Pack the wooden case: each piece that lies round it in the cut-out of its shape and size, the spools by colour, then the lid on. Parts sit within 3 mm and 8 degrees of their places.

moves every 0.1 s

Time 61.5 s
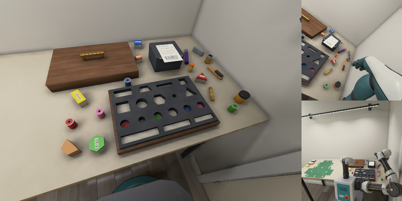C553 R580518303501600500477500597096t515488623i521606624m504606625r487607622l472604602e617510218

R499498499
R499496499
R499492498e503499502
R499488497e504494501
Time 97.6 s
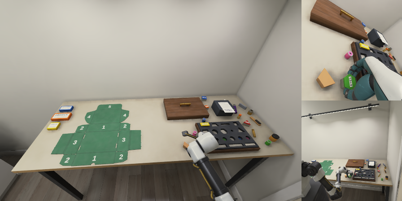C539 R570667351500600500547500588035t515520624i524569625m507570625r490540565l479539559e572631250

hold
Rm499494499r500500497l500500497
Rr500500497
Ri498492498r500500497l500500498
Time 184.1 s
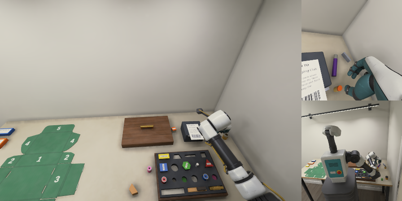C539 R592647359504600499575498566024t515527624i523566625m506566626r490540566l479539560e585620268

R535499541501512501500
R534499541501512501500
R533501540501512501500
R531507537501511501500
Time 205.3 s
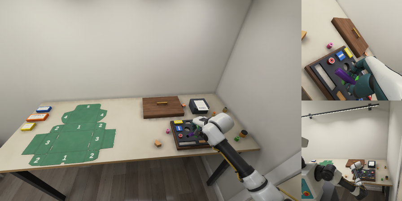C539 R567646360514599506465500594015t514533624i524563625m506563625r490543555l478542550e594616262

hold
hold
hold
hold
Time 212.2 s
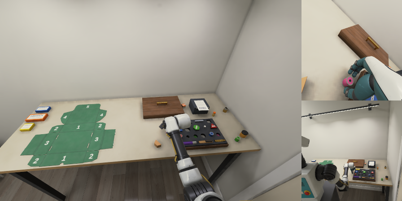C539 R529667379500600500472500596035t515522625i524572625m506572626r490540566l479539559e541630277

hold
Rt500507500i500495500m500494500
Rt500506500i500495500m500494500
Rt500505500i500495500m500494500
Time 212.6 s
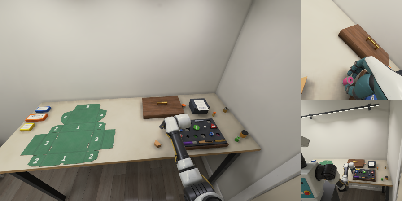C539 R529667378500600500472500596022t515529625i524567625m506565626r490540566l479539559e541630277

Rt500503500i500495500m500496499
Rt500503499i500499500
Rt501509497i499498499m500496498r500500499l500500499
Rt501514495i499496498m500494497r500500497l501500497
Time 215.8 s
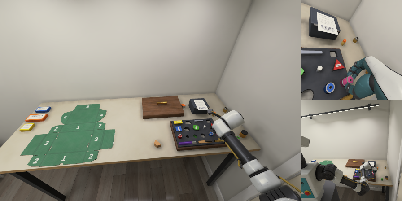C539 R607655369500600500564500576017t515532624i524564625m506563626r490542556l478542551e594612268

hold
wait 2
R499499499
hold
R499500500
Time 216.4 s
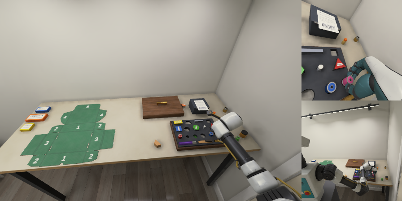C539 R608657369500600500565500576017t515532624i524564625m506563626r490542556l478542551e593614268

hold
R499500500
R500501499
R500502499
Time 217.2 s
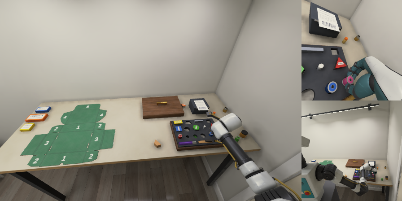C539 R608659369500600500565500576017t515532624i524564625m506563626r490542556l478542551e592615268

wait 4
R499498500
hold
hold
hold
R499500499
R499502499
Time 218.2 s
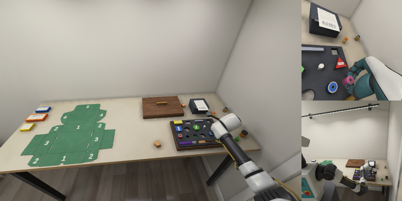C539 R608660369500600500565500576017t515532624i524564625m506563626r490542556l478542551e591615268

R499504499
R499504500t500509498i499495499m500495498
Rt500503499i500498499m500498499
Rt500499500i500501500m500501500
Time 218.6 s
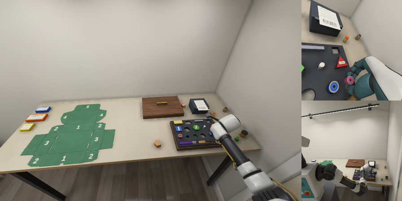C539 R608662369500600500565500576018t515531624i524564625m507563626r490542556l478542551e590615268

Rt500497500i500504500m500503500
Rt500496500i500505500m500505500
R499499499
Ri500501500m500503500r500500503l500499503
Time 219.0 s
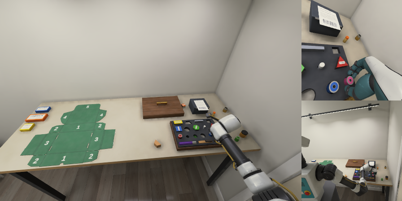C539 R608662369500600500565500576027t515527624i524569625m507568626r490542556l478542551e590616268

Rt500499500r500499504
Rt500499500r500497504l501498506
Rr500499505l500499503
Rr500499505
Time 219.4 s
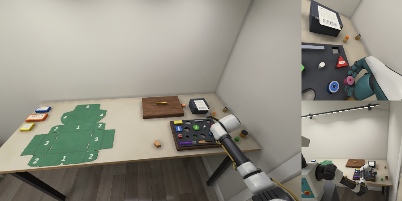C539 R608662369500600500565500576028t515526624i524568625m507569626r490540562l478540556e590616268

Rr500500504l500500502
hold
Rr500500502
R501491499500501500500r500500501l501500502
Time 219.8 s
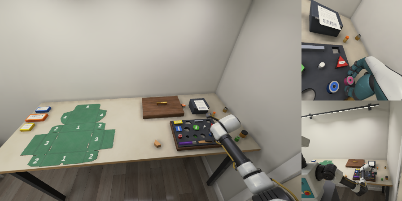C539 R608662369500600500565500576028t515526624i524568625m507569626r490540566l478539558e590616268

R504480499500503500500
R513475497500508500500t500495500i500504500m500504500
R524478495500514500500
R532486493500518500500
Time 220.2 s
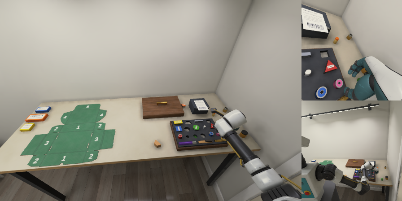C539 R615654367500600500574500567036t515522624i524572625m507572626r490540566l479539559e595611269

R535493493500520500500
R535497493500520500500
R534498493500520499500
R533501493499520499500
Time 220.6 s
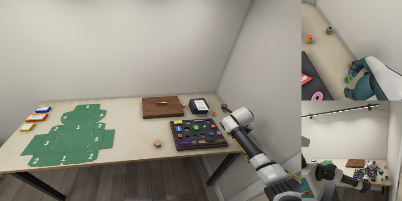C539 R629653365500600500590500544037t514521624i524572625m507573626r490540566l479539559e598607271

R531505494500519499500
R523512495500514500500
R512518497500508500500
R503516498
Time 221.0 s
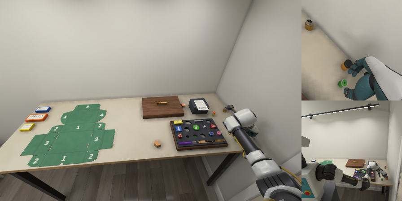C539 R637659363499600500596501528037t514521624i524572625m507573626r490540566l479539559e594608276

R499508499
hold
R499498499
hold
R499500499
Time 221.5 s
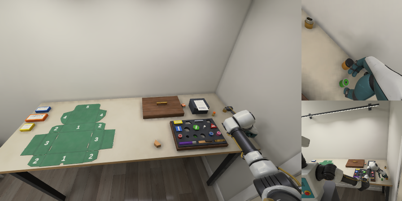C539 R637660363500600500596500528037t514521624i524572625m507573626r490540566l479539559e593609277

R500505499
R500511499
R500514499
R499514499
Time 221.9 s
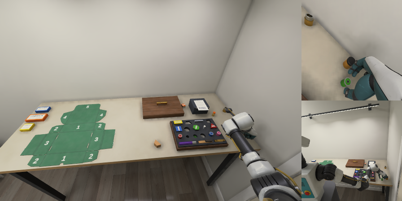C539 R637664363500600500596501528037t514521624i524572625m507573626r490540566l479539559e591610277

R499508500
hold
hold
Rt501506500i500495500m500494499
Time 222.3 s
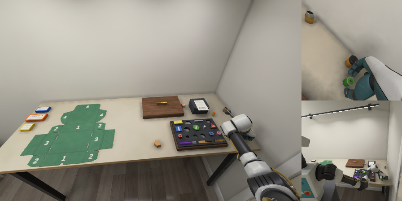C539 R638667363500600500596500528037t515521624i524572625m507573626r490540566l479539559e590611278

hold
Rt500506500i500495500m500494500
Rt500505500i500495500m500495500
Rt500504500i500495500m500495500
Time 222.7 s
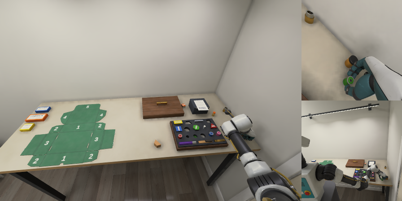C539 R638667363500600500596500528021t515529624i524565625m507565625r490540566l479539559e590611278

Rt500504500i500495500m500495500
Rt500499500i500495500m499500500
Rt500503499i499499499m500499499
Rt501508498i499498499m500497499r500500498l500500499
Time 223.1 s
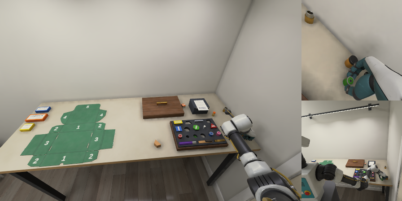C539 R638667363500600500596500528019t515529624i524563625m506563625r490540566l479539559e590611278

Rt501511497i499497499m500496499r500500497l500500497
Rr500500497
Ri499495499m500495498r500500497l501500497
Rr500500497
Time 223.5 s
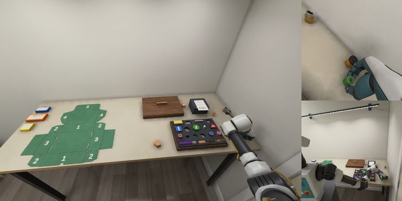C539 R638667363500600500596500528017t515531624i524563626m506563625r490540562l479540556e590611278

Rr500500497l501501498
Rr500500497l500500498
Rt500509498l500500498
R499492499i499494498r500501497l500500498
R498481499t500510498m499495498l500501498
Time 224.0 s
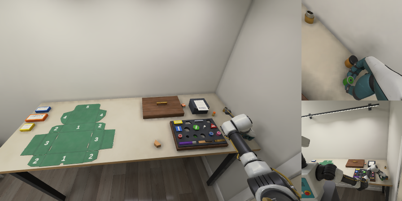C539 R637666363500600500596500528017t515530624i524563626m507562625r490540559l479540553e590611278

R494467499500499499500t501510497
R485457500500498499500t501511497r499501499l500501499
R471460500500496500500m500495498l500501499
R457470501500494500500t501512497i499494498m500494498r500501499
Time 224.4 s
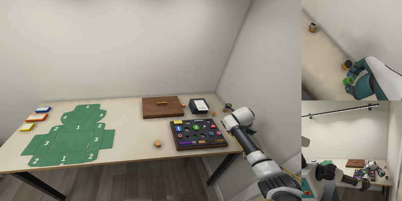C539 R632652364501600500595499530017t515530624i524562625m506562625r490541557l478541551e595608275

R448484500500493500500r500502499
R444493502500492501500
R444498502499492501500
R444499502499492500500
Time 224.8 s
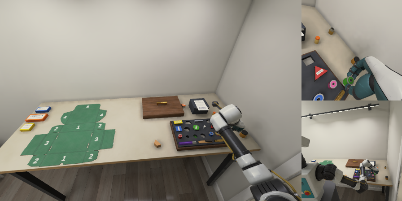C539 R611649364500600500592500540017t515530624i524562625m506562625r490543556l478542551e589614274

R443499502500493500500
R443499501500493500500
R444499501500492500500
R444498501500492500500
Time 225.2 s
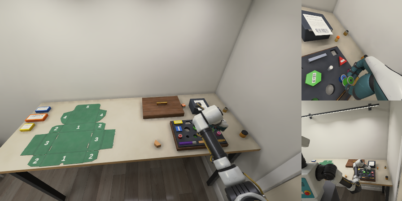C539 R592649365501600500588499548017t515530624i524562625m506562625r490543556l478542551e572624275

R448502502500493501500
R455510501500494501500
R469517500500496500500
R485520500500498500500
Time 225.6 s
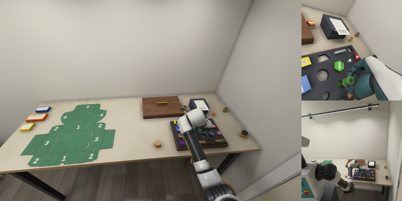C539 R572652366500600500583500556017t515530624i524562625m506562625r490543556l478542551e556629275

R496516499
R500509499
hold
hold
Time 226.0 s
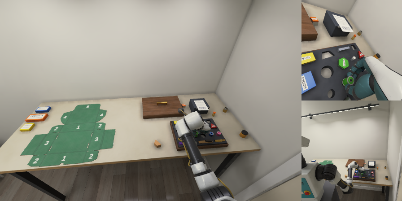C539 R570657366500600500582500557017t515530624i524562625m506562625r490543556l478542551e555630274

hold
R499499499
hold
R499500499
R499501499
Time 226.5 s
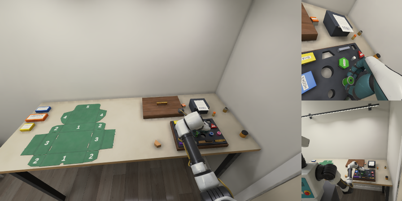C539 R570658366500600500582500557017t515530624i524562625m506562625r490543556l478542551e555630274

R499502499
R499502499
R499501499
R499501499
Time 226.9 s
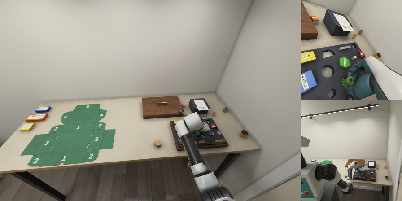C539 R570659366500600500582500557017t515531624i524562625m506562625r490543556l478542551e554630273

hold
hold
hold
R499495500
R499492500
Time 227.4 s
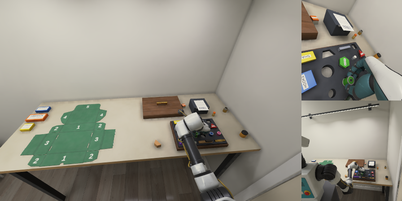C539 R570659366500600500582500557017t515531624i524562625m506562625r490543556l478542551e554630273

R499492500
R499497499
hold
hold
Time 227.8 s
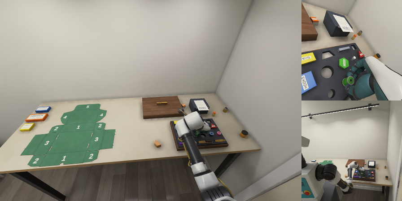C539 R570657366500600500582500557017t515531624i524562625m506562625r490543556l478542551e555630274

hold
R500499499
hold
R500500500
R500500500
R499501500
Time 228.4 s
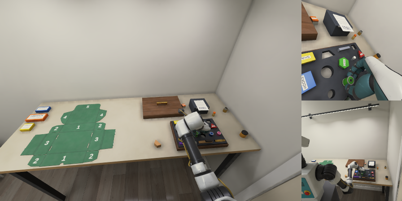C539 R571658366500600500582500557017t515531624i524562625m506562625r490543556l478542551e555630274

R499501499
R499502499
R499501499
R499500499
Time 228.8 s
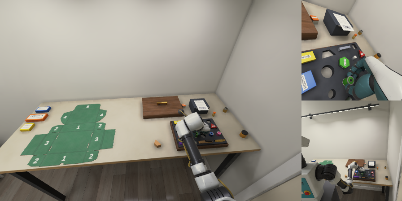C539 R571659366500600500582500557017t515531624i524562625m506562625r490543556l478542551e555630273

hold
hold
hold
R499501499
R499503499
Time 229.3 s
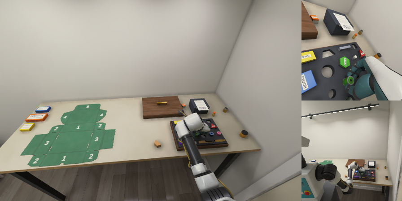C539 R571660366500600500582500557017t515531624i524562625m506562625r490543556l478542551e555630273

R499505499
R499504500t500509498i500496499m500495498
Rt500503499i500499499m500498499
Rt500499500i500501500m500501500
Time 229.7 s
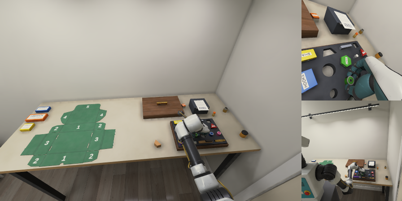C539 R571662366500600500582500557018t515530624i524563625m506562625r490543556l478542551e554631273

R500498499t500497500i500503500m500503500
Rt500496500i500505500m500505500
hold
Ri500502500m500503500r500499502l500499501
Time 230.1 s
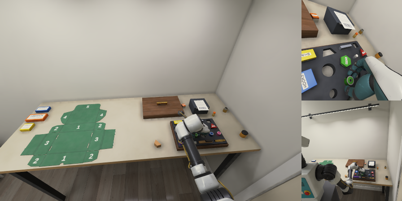C539 R571662366500600500582500557027t515526624i524568625m506567625r490543556l478542551e554631273

Rr500498506l501498505
Rr500499504l500499504
Rl500499503
Rr500498504l500500502
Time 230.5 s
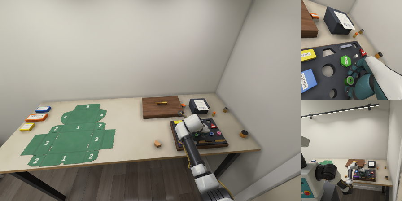C539 R571662366500600500582500557028t515525624i524568625m506568625r490541561l478540555e554631273

hold
Rl501500502
Rr500500502
R500492500l500500502
R503481500500499499500r500501501
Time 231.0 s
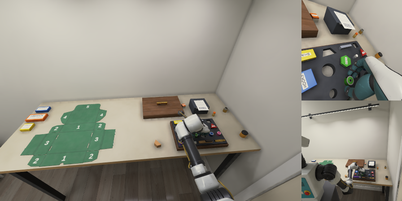C539 R571661366500600500582500557028t514525624i524568625m506568625r490539565l479540558e555631273

R515475501500495499500t501490500i500511500m500510500r500501501
R533478502499491498500
R549485503499488497500t500492500l501499501
R556492504499486497500
